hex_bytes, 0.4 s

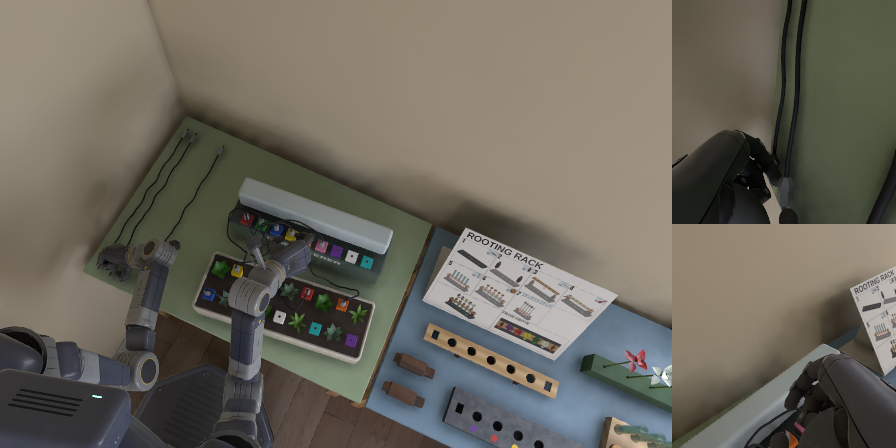R -18 1167 411, -17 70 69, 97 0 24, 13, tips 17 27 106, 17 67 108, 7 43 74, -10 40 66, -21 39 59. L -527 1473 393, -47 74 -47, 71 0 -70, 12, tips 17 -27 107, 17 -66 108, 6 -44 74, -10 -40 66, -21 -39 60. Base. Camera 1477, 8 93 36, 100 -8 0

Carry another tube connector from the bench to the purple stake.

802801805800800800DDB80080080080080080080080080080080080080080080084F8327DF5537CB632DD7800800800800800800800800800800800800800800800800800800
